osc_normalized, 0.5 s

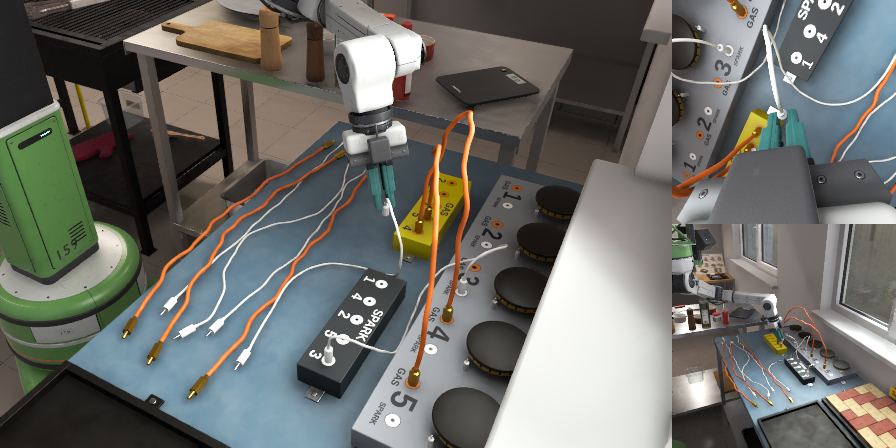R 838 27 144, 28 -15 -95, -78 -61 -14, 11. Base. Camera 1152 -726 721, -37 70 -61, 88 48 1

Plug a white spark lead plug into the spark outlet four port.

[0.159, -0.596, -0.219, -0.457, -0.187, 0.231, 1.00, 0.000, 0.000, 0.000]
